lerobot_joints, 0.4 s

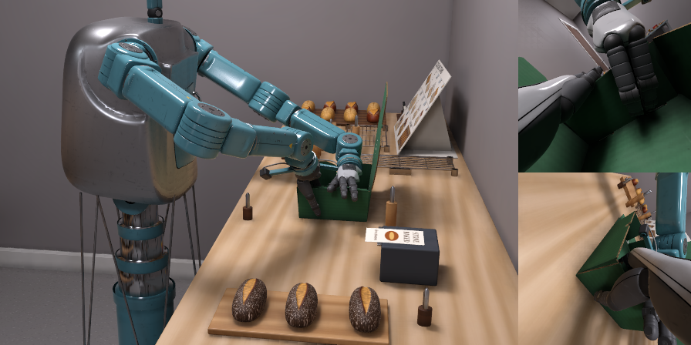R joints 75 44 -93 102 76 -36 -36, 484 -106 24, 31 -1 -95, 4 100 0, 4, tips 15 41 123, 21 60 125, 5 61 125. L joints 65 -1 -72 34 132 -48 -87, 548 -113 20, -1 -51 -86, -14 85 -51, 29, tips 56 -104 74, 27 -143 97, 4 -153 102. Torso joints 318. Base. Camera 589 -1724 593, -15 95 -28, 99 15 0
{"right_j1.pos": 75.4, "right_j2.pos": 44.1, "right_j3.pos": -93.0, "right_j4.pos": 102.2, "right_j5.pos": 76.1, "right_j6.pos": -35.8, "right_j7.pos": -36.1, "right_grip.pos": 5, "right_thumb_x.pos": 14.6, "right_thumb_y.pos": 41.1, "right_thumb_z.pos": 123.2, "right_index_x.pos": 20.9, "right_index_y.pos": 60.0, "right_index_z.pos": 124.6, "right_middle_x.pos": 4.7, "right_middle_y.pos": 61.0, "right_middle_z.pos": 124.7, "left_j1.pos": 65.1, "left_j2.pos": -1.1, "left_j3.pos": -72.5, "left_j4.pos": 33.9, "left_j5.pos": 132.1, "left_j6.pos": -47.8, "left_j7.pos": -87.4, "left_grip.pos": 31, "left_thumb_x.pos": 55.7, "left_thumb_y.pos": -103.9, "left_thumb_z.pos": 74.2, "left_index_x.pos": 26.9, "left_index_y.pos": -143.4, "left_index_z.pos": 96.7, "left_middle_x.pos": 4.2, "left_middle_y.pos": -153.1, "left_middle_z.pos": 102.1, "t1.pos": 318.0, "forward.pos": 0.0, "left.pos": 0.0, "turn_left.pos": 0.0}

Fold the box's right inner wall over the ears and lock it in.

{"right_j1.pos": 75.0, "right_j2.pos": 43.8, "right_j3.pos": -93.1, "right_j4.pos": 101.2, "right_j5.pos": 76.9, "right_j6.pos": -35.5, "right_j7.pos": -37.3, "right_grip.pos": 0, "right_thumb_x.pos": 17.5, "right_thumb_y.pos": 55.3, "right_thumb_z.pos": 117.2, "right_index_x.pos": 20.7, "right_index_y.pos": 51.4, "right_index_z.pos": 121.7, "right_middle_x.pos": 4.7, "right_middle_y.pos": 57.1, "right_middle_z.pos": 122.7, "left_j1.pos": 64.0, "left_j2.pos": -4.0, "left_j3.pos": -70.5, "left_j4.pos": 26.3, "left_j5.pos": 132.7, "left_j6.pos": -49.8, "left_j7.pos": -92.9, "left_grip.pos": 32, "left_thumb_x.pos": 54.9, "left_thumb_y.pos": -102.7, "left_thumb_z.pos": 76.7, "left_index_x.pos": 26.4, "left_index_y.pos": -142.7, "left_index_z.pos": 97.2, "left_middle_x.pos": 4.1, "left_middle_y.pos": -153.2, "left_middle_z.pos": 102.0, "t1.pos": 317.1, "forward.pos": 0.0, "left.pos": 0.0, "turn_left.pos": 0.0}
